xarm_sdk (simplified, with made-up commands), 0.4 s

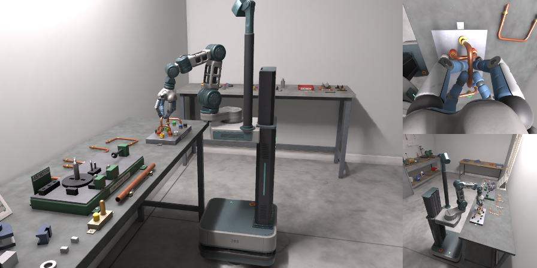R 407 268 152, 22 0 -97, 67 -73 15, 17, tips 0 -16 157, 19 0 157, 0 19 157, -17 0 157. Base. Camera -234 2033 606, 22 -93 -29, -97 -23 -2
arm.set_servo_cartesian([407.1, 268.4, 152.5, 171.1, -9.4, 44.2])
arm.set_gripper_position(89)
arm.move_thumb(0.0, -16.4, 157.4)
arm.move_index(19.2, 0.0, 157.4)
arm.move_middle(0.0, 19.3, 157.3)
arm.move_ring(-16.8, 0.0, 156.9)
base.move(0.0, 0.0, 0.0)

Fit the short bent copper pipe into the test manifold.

arm.set_servo_cartesian([405.0, 269.3, 140.9, 171.0, -9.8, 44.3])
arm.set_gripper_position(9)
arm.move_thumb(0.0, -3.7, 151.4)
arm.move_index(0.2, -1.0, 146.4)
arm.move_middle(2.0, 2.3, 148.2)
arm.move_ring(-0.8, -1.0, 148.6)
